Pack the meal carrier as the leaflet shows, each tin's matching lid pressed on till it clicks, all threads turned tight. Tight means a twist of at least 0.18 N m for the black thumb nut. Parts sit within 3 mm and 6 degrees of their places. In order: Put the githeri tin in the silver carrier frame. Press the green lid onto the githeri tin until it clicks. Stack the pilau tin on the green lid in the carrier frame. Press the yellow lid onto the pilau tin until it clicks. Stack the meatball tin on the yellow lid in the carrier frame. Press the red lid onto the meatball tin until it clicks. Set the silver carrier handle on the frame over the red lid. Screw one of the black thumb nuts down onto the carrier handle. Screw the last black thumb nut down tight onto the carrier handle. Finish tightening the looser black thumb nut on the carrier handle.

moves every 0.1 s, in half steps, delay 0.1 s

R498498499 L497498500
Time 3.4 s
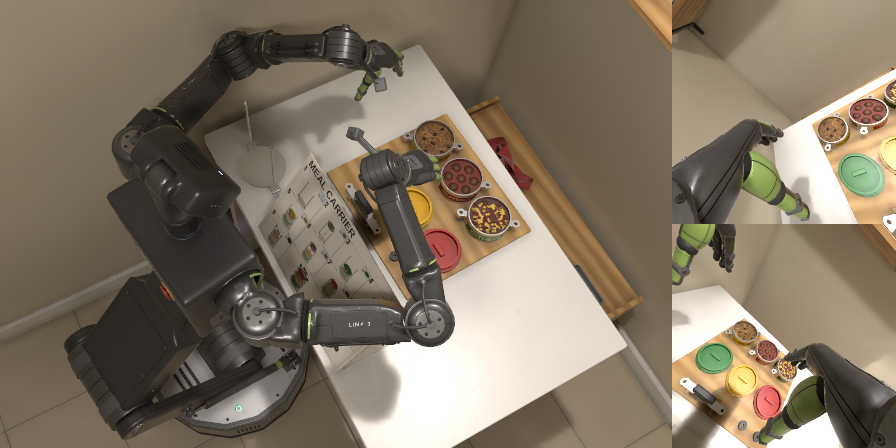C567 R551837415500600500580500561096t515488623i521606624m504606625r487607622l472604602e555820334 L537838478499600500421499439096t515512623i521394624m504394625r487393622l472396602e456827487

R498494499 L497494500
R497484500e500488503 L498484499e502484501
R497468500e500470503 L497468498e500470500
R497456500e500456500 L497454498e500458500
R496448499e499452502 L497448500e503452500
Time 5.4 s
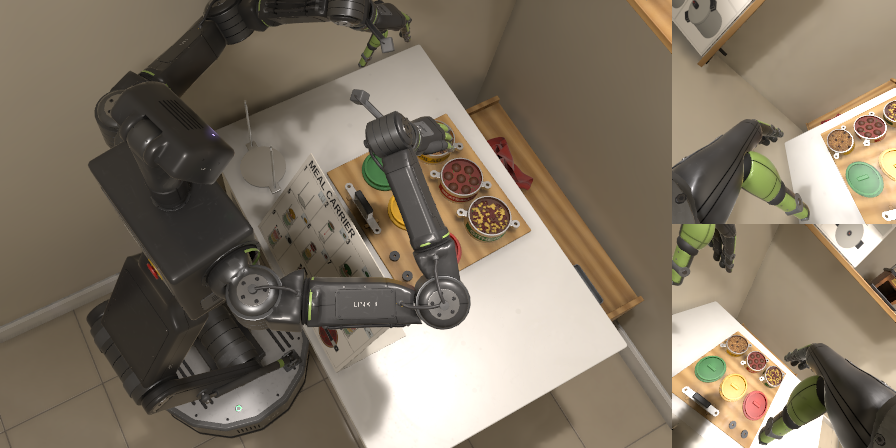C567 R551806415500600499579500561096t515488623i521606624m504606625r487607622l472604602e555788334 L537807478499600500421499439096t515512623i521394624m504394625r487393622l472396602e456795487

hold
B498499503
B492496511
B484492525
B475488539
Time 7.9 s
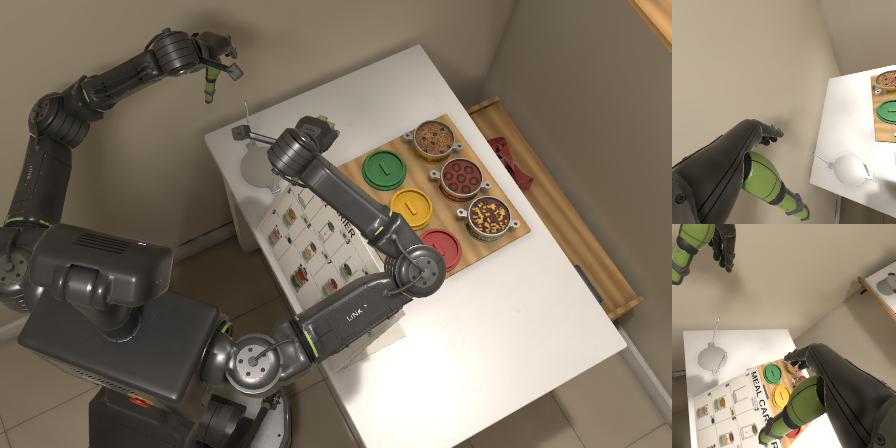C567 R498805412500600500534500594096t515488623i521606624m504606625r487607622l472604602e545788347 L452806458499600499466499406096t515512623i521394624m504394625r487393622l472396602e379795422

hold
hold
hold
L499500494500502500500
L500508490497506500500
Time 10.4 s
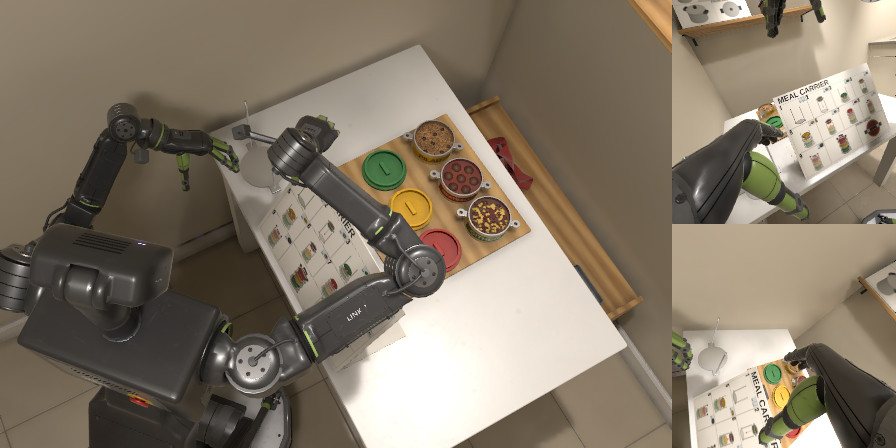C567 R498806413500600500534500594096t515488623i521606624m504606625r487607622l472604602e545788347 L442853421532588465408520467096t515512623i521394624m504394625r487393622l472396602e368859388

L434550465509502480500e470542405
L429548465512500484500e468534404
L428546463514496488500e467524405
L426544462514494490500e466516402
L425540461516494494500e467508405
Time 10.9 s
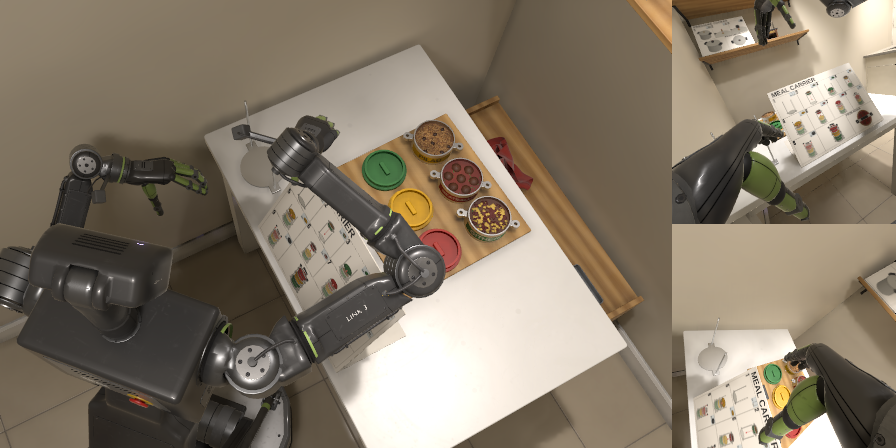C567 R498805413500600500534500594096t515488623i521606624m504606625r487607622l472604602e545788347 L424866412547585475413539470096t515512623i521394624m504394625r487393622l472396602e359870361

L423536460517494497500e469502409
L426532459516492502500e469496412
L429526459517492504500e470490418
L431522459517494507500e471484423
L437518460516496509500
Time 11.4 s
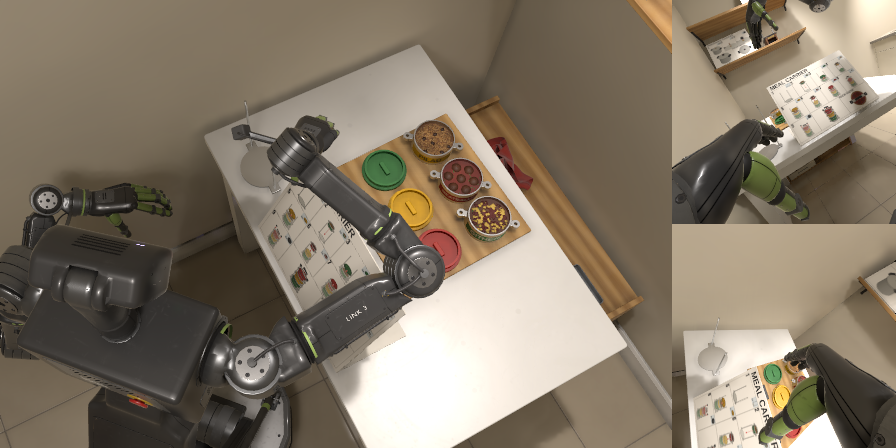C567 R497805413500600500534500594096t515488623i521606624m504606625r487607622l472604602e545788347 L404874402548587492415544471096t515512623i521394624m504394625r487393622l472396602e351870336

L441516463513496509500
L447512467512498511500
L453508469510498510500
L459504471510498510500
L464502475509500509500
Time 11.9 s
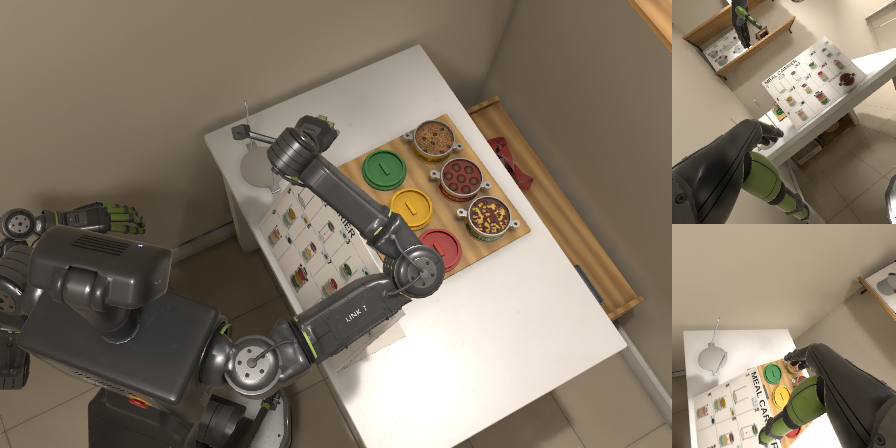C567 R497805413500600500534500594096t515488623i521606624m504606625r487607622l472604602e545788347 L390878394541591505413541473096t515512623i521394624m504394625r487393622l472396602e345865319

L472500480507500507500e485480472
L479500485504500505500
L485500490502500504500
L492500494
hold
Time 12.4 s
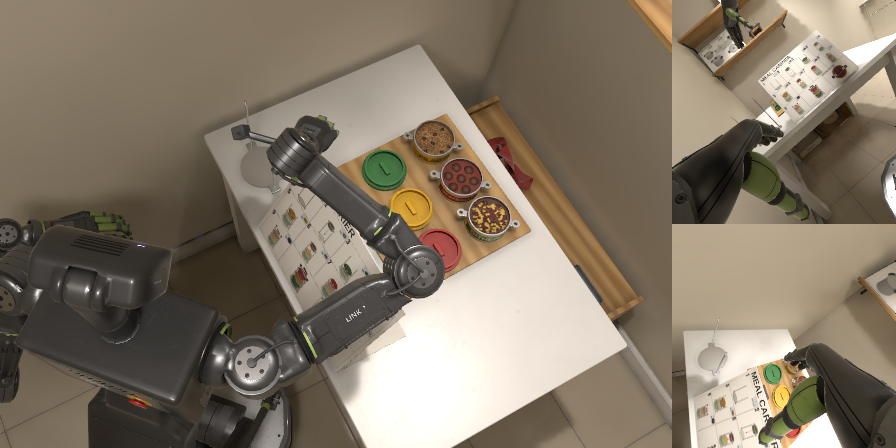C567 R497805413500600500534500594096t515488623i521606624m504606625r487607622l472604602e545788347 L384878390536593510411537475096t515512623i521394624m504394625r487393622l472396602e343860311

hold
L501498498
hold
hold
L500496497
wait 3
B504500501
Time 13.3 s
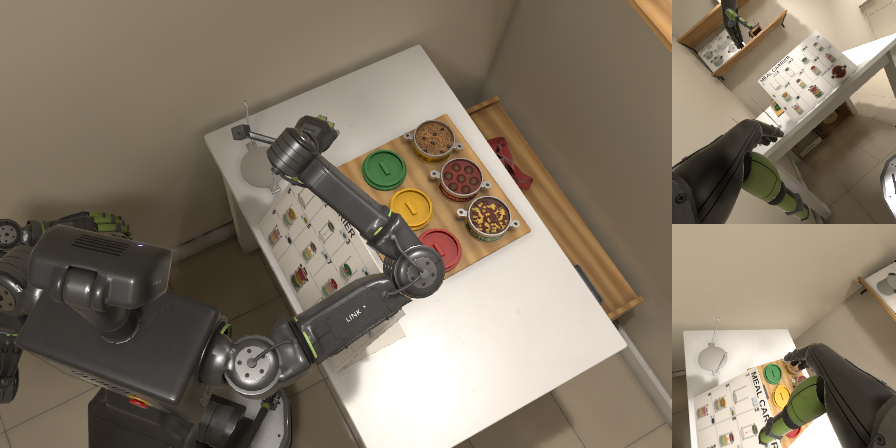C567 R497805413500600500534500594096t515488623i521606624m504606625r487607622l472604602e545788347 L383878390536593509411537475096t515512623i521394624m504394625r487393622l472396602e342860311

B515501505
B528503509
B540504513
B548504516
B553505517
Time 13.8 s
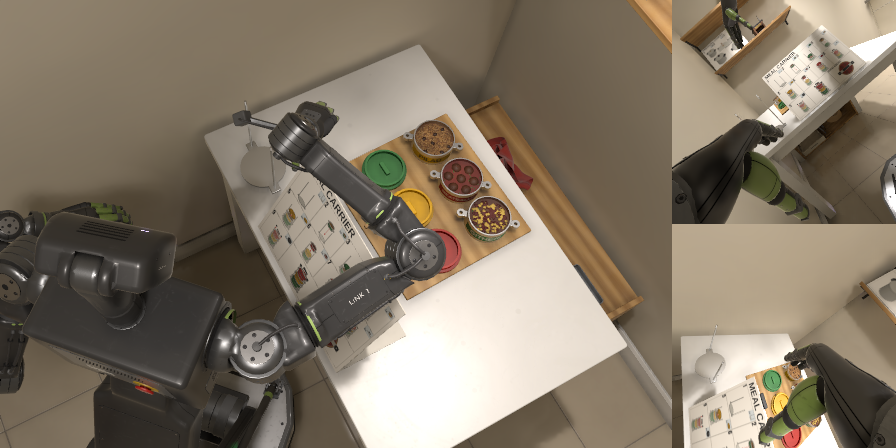C567 R498805423501600500532500595096t515488623i521606624m504606625r487607622l472604602e547788361 L384878398536593511411538473096t515512623i521394624m504394625r487393622l472396602e345860320

B554505517
L499498494 B550505516
B542504514
B532503511
B520502507
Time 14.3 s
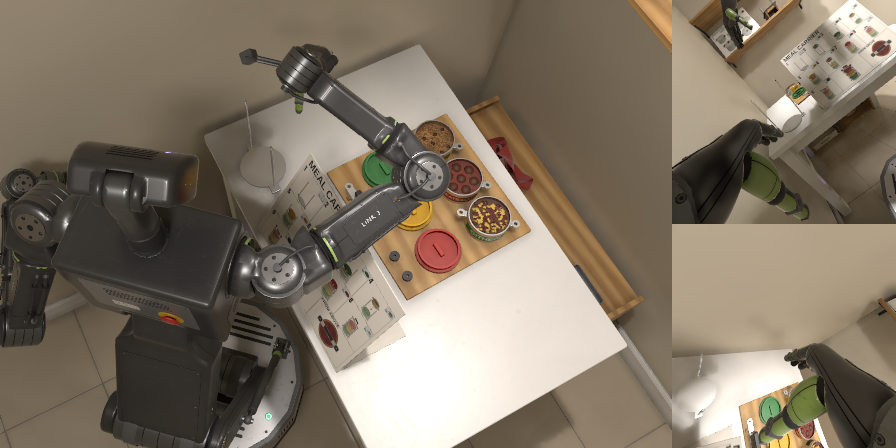C567 R497806456500600499526501597096t515488623i521606624m504606625r487607622l472604602e550788394 L386878424535593512413537467096t515512623i521394624m504394625r487393622l472396602e351860341

hold
hold
hold
hold
hold
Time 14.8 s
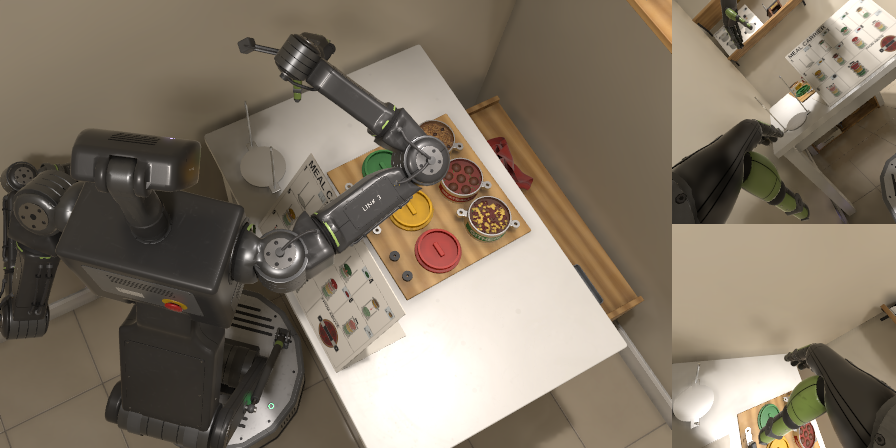C567 R496805460501600500525500597096t515488623i521606624m504606625r487607622l472604602e550788400 L385878426535593513414538467096t515512623i521394624m504394625r487393622l472396602e352860344

hold
hold
hold
hold
Ri500501500
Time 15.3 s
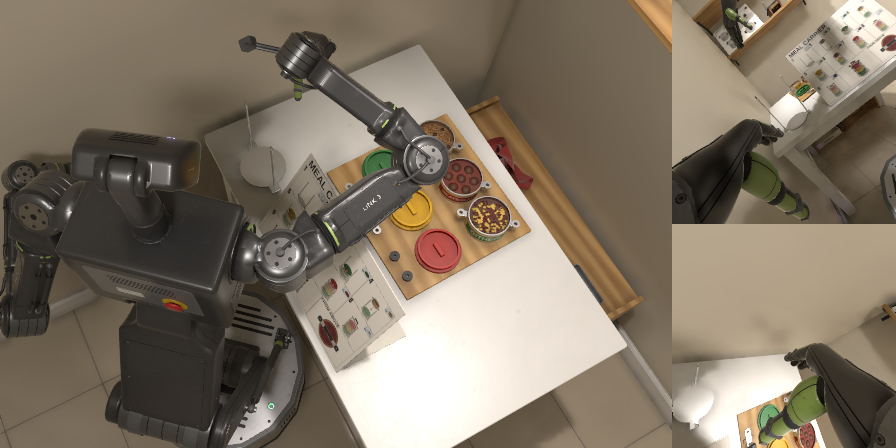C567 R497806461500600500525500597096t515488623i521606624m504606625r487607622l472604602e550788401 L385878428535593513413537466096t515512623i521394624m504394625r487393622l472396602e352860345

Rt500496498i500506497m500503498r500501500
Rt497487494i500514493m500510495r500506497l500503498
Rt500481489i500520488m500516490r500511493l500507495
Rt501480486i500521486m500517488r500519487l498515488
Rt500487489i500515488m500511491r500514489l498516485
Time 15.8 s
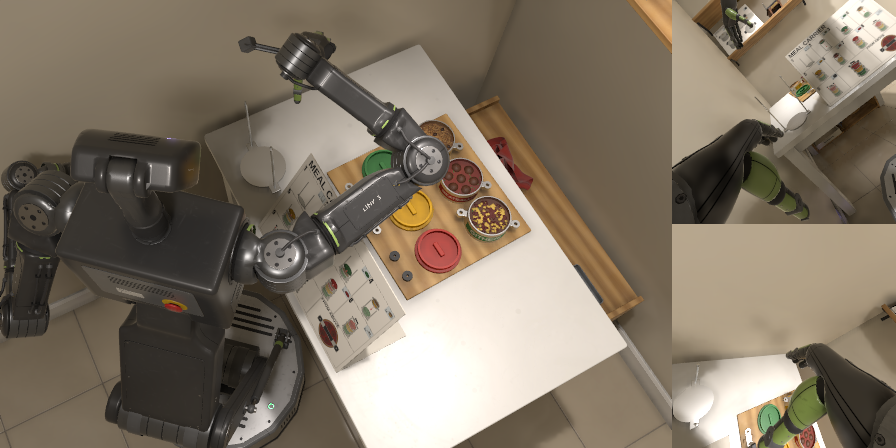C567 R497805461500600500525500597096t513477618i521615620m504615620r487612619l472606601e550788401 L385878427535593513413537467096t515512623i521394624m504394625r487393622l472396602e352860345

Rt500494494i500510491m500509492
Rt500498497i500505493r500507494
Ri500501496m500504497l499504496
hold
Rl499504496
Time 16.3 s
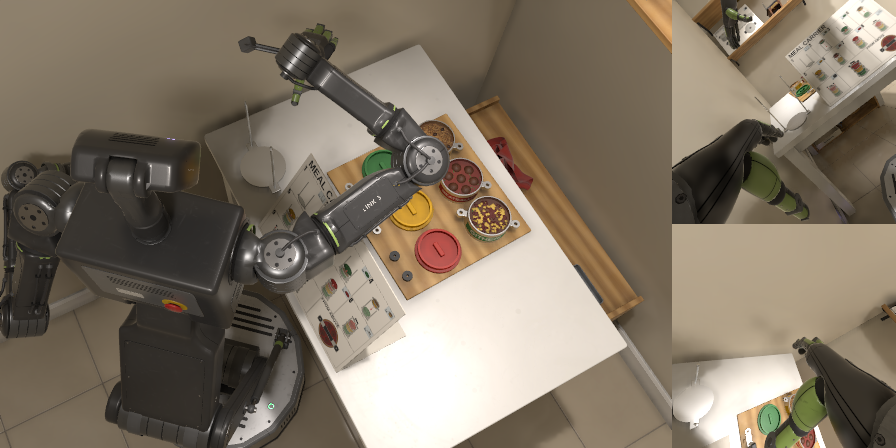C567 R497805461500600500525500597096t515464607i521630607m504630609r487630606l471620589e550788401 L385878427535593513413537467096t515512623i521394624m504394625r487393622l472396602e352860345

R498500499499500502500l499503496
R495504497497502508500
R489508495495502514500e503502495
R483514493493504520500l500501499e507498490
R479516492491506526500e509498487
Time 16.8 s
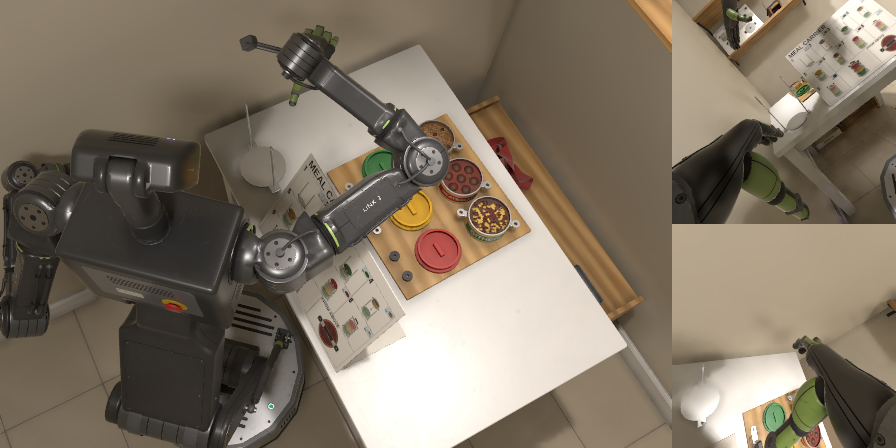C567 R495807461495600498525504597096t515464607i521629607m504630608r487631605l469625584e551789400 L385878427535593513414537466096t515512623i521394624m504394625r487393622l472396602e352860345

R474518489488508534500e510502485
R470518486484512540500e510506485
R464516485479516547500e512506484
R462512485476520554500e516506477
R460504484472526561500e516502474
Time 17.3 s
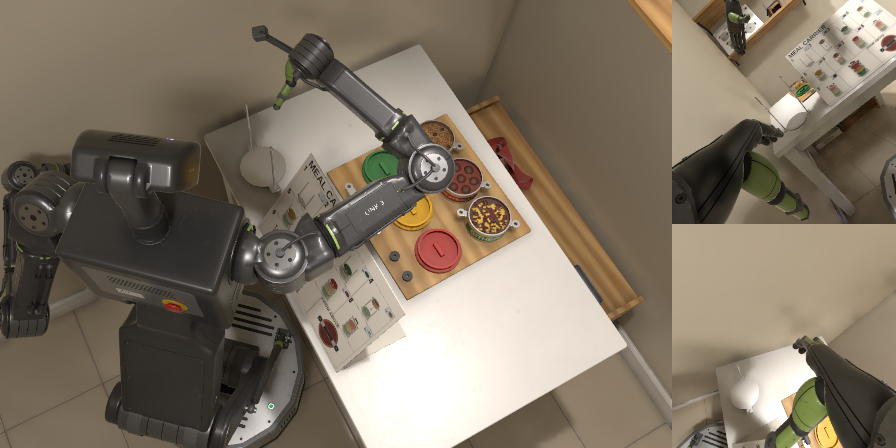C567 R486812457463592487530525592096t515464607i521629607m504630608r487631605l469625583e553789396 L385878427535593513413537466096t515512623i521394624m504394625r487393622l472396602e352860345

R460494487466532564500e516502474
R463484491463538569500e518510471
R470472498457544575500e516506470
R480466508450550580500e517506466
R493452520445556584500e518508464 Le500498500
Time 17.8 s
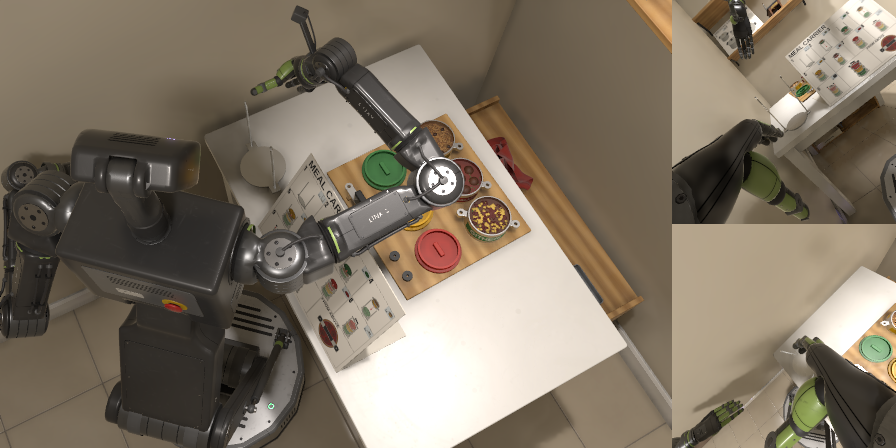C567 R474808455413546485526570567096t515464607i521629607m504630608r487631605l469625583e558790389 L385878427535593513413537466096t515512623i521394624m504394625r487393622l472396602e352860345

R513446534440560585500e518508464 Le503492500
R534446549436564587500e518506461 Le502494501
R559454562432566592500e516508457
R586460569430568595500e515510459
R611476572427570595500e514510456 Le499498502
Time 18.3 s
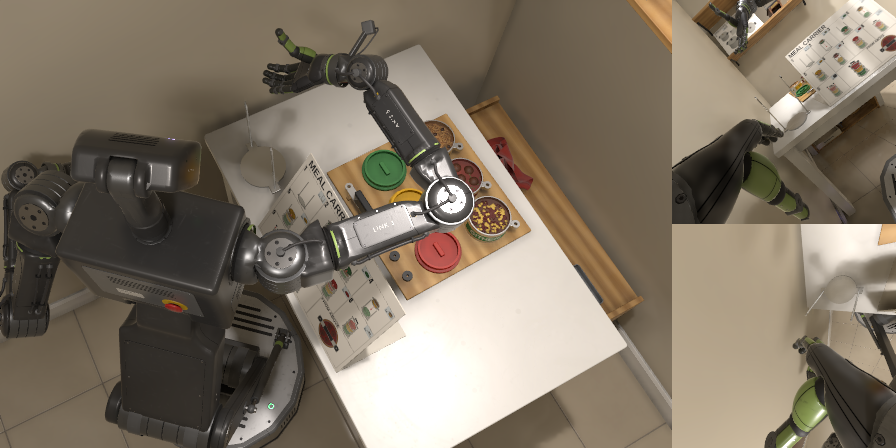C567 R480792468411473537476596513096t515464607i521629607m504630608r487631604l469625583e562792379 L386878427535593513414537466096t515512623i521394624m504394625r487393622l472396602e352860345

R634496571427572600500e514506456 Le498498499
R654518563428572601500e512508455
R669540549430574602500e512508455
R674562531434572603500e510506455
R675584509439574604500e509506457
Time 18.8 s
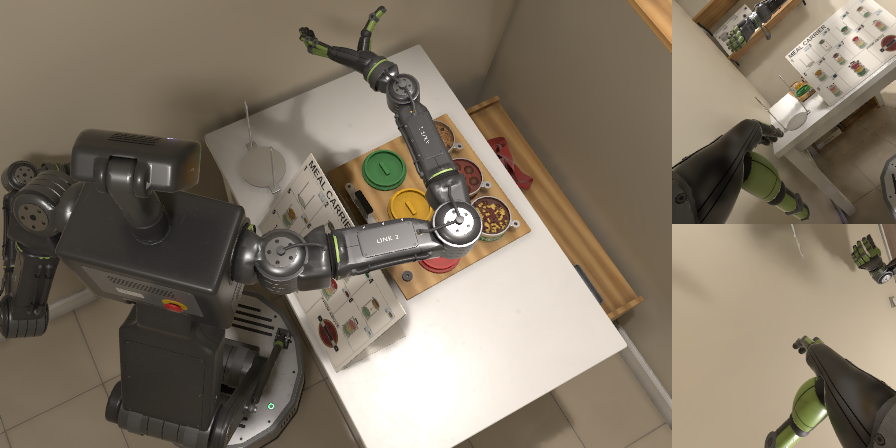C567 R520794488493473596409540505096t515464607i521629607m504630608r487631604l469625583e565794368 L386878427535593513413537467096t515512623i521394624m504394625r487393622l472396602e352860345

R669598487444574600500
R655610465449574596500
R640612445454574592500
R620614428460572587500
R601612417464572582500
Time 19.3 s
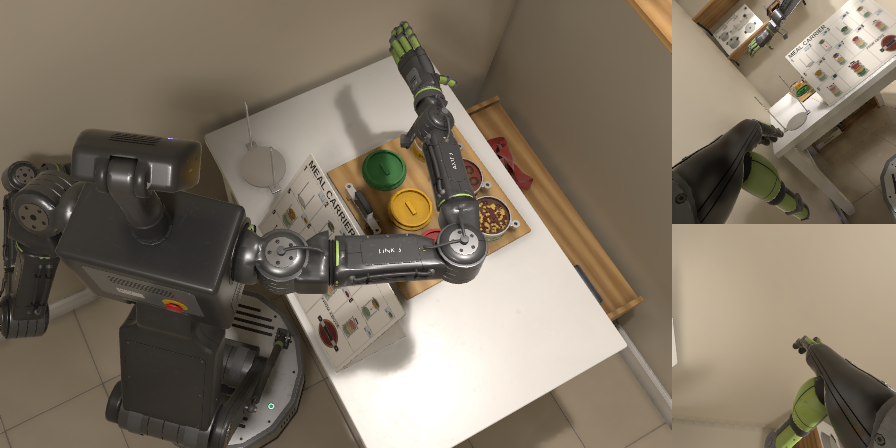C567 R567824481550545574430472565096t515464607i521629607m504630608r487631604l469625583e567795357 L386878427535593513413537466096t515512623i521394624m504394625r487393622l472396602e352860345

R580606412467568574500
R562596409470564567500
R547584410474562560500
R532572417477556553500
R520560423480548545500
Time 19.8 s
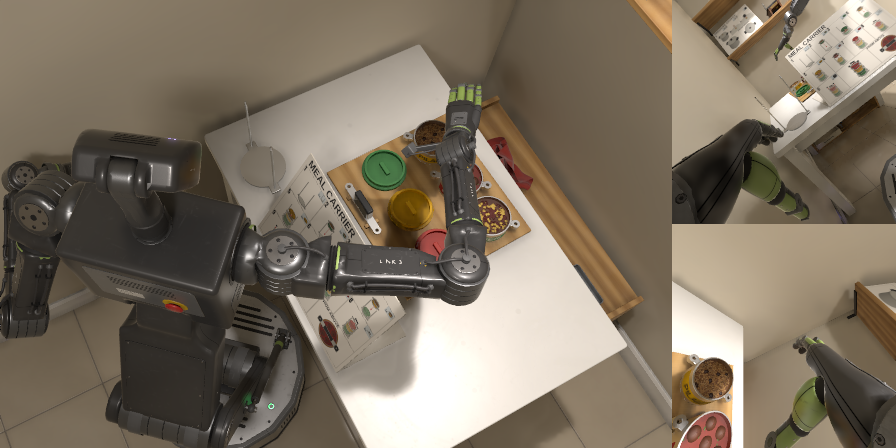C567 R588854455533591524506473596096t515464607i521629607m504630608r487631604l469625583e567796348 L386878427535593513413537467096t515512623i521394624m504394625r487393622l472396602e352860345

R511550432483542537500
R507538446485536531500
R504528456488528524500
R500520468491520516500
R497512480493512510500
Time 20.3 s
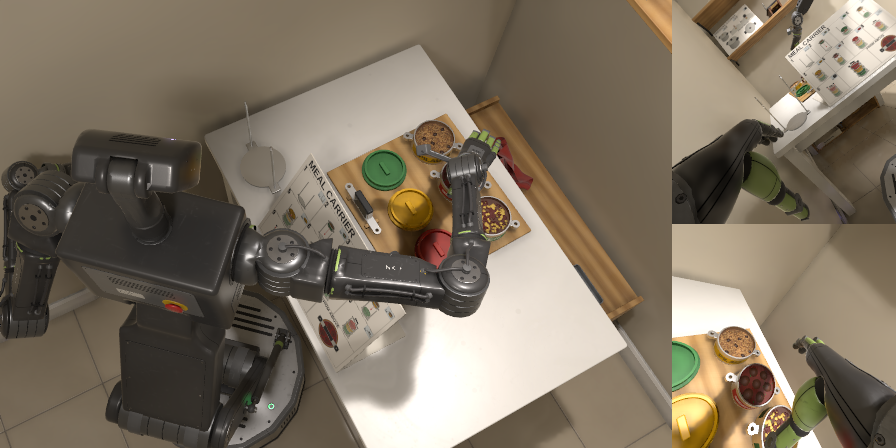C567 R591867437505600503547495588096t515464607i521629607m504630608r487631604l469625583e566796343 L386878427535593513413537467096t515512623i521394624m504394625r487393622l472396602e352860345

R497502493
R498498499
R499498502500500500500
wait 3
R497496500
R497494500
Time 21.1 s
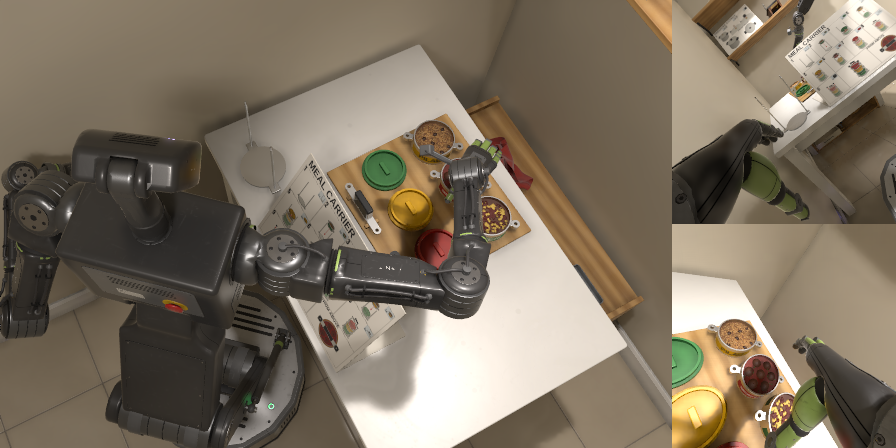C567 R590869435500600500552500585096t515464607i521629607m504630608r487631604l469625583e566796343 L386878427535593513413537467096t515512623i521394624m504394625r487393622l472396602e352860345

hold
hold
R506506495t500502502i500498502m500497502r500497502l501498503
R520516489i500499502m500499501r500495504l501497504
R541530477t500510507i500495504m500496502l501497504
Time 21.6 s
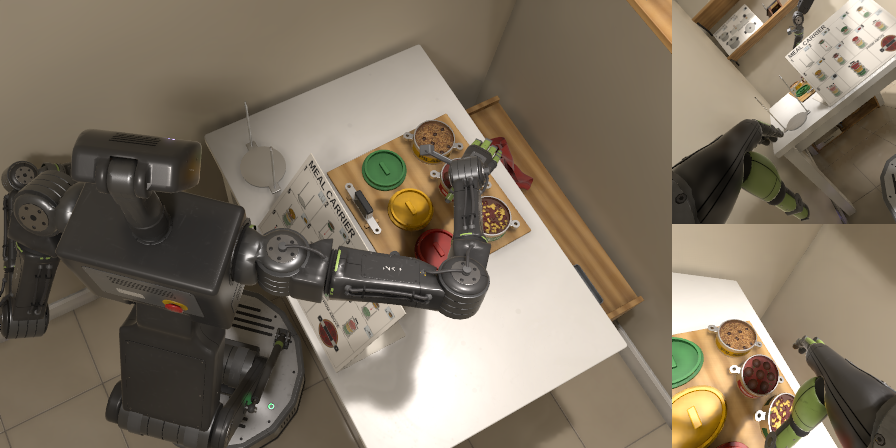C567 R591869434500600500552500585096t515464607i521629607m504630609r487630605l469625584e566796342 L386878427535593513413537467096t515512623i521394624m504394625r487393622l472396602e352860345

R556544469500498500500t500503502i500500501m500499500r500498502
R562556465t500510506i500495503m500496502
R554562469t500498499i500499501m500499502
R538562478t500502502i500496502m500499501
R521556488t500495498i500501500m500500501
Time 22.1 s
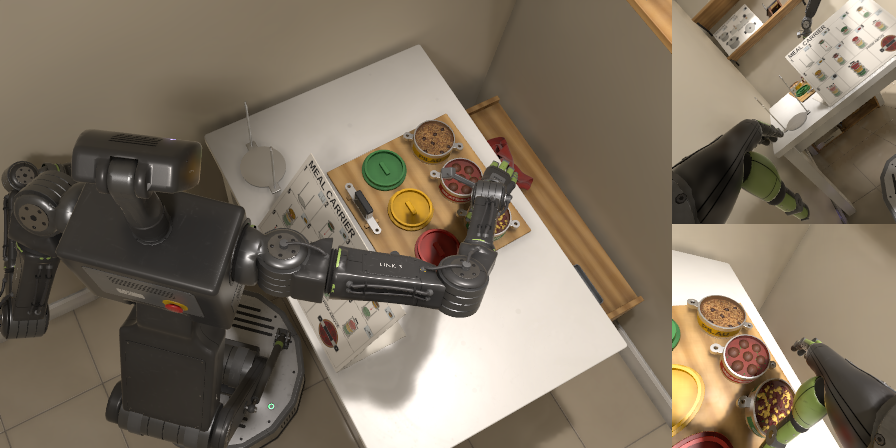C567 R605882427500600500551500586096t515473613i521625611m504626611r487627608l470622587e566798344 L386878427535593513413537467096t515512623i521394624m504394625r487393622l472396602e352860345

R508542496t500502501i500498501m500499500e503508527
R502526497t500497498i500501500m500500501
R502508501501500498500
R498502499
hold
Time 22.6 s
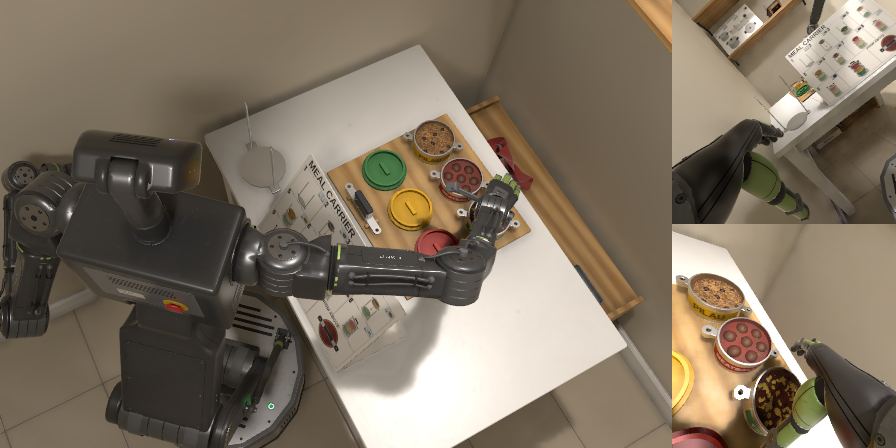C567 R608893425500600500551500586096t515469611i521625611m504626612r487627608l470622588e567801350 L386878427535593513413537467096t515512623i521394624m504394625r487393622l472396602e352860345

hold
R500506497498500499500
R499516494
R499524494
R501530496
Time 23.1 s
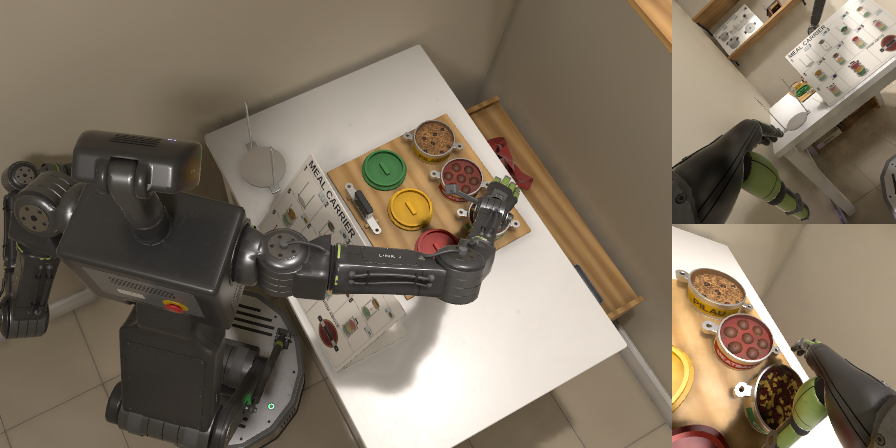C567 R608895424500600499551500586096t515468611i521625611m504626612r487627608l470622588e567801350 L386878427535593513413537467096t515512623i521394624m504394625r487393622l472396602e352860345

R500532500
R500530500
R498520499
R497512500
hold
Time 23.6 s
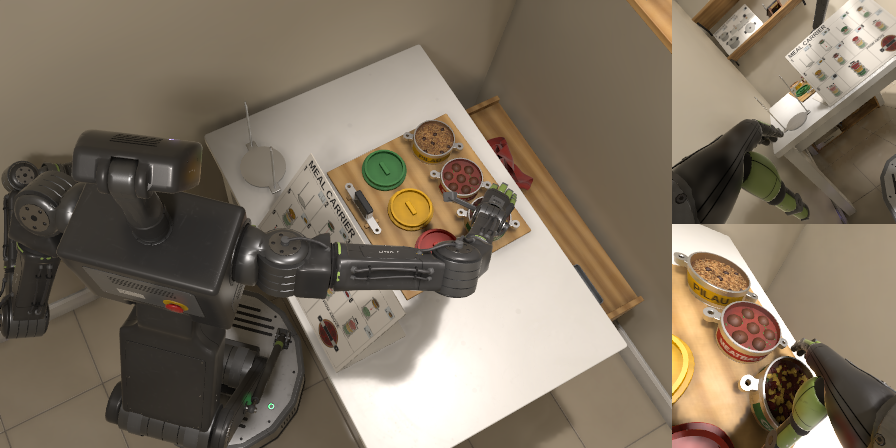C567 R608903423500600499551501586096t515468611i521625611m504626612r487627608l470622588e566805354 L386878427535593513413537467096t515512623i521394624m504394625r487393622l472396602e352860345

R497500500
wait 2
Rt493502502i502494505m500495506r499495506l495496504
Rt488512507m500492506r499491507
Rt489521510m500486505r499485507
Rt490520508i501501501m499485505r498484506
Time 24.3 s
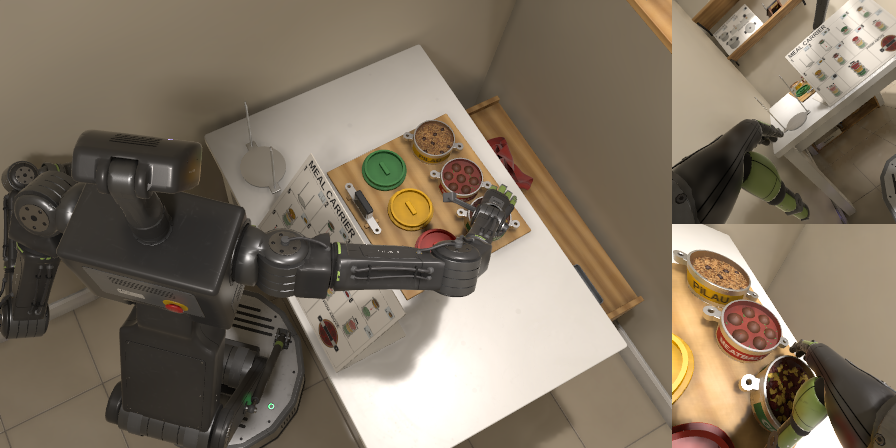C567 R608903424500600499551500586096t509471613i522621615m504622617r487623613l467618591e566806355 L386878427535593513413537467096t515512623i521394624m504394625r487393622l472396602e352860345

Rt495525507m499487504r498484505
Rt497534506i501504499m499489504r499484504
Rt498542504i501505497m499487503r499484503
R500498500t498543502i501505497r499484503
Rt494542501m500486503
